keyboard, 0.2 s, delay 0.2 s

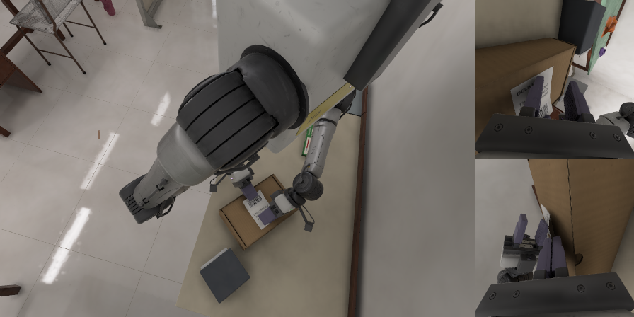R 84 834 234, 55 34 -76, -20 94 28, 0. L 131 820 155, -68 57 -45, -50 -82 -29, 34. Base. Camera 923, 4 91 41, 100 -4 0

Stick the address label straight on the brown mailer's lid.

R> z9
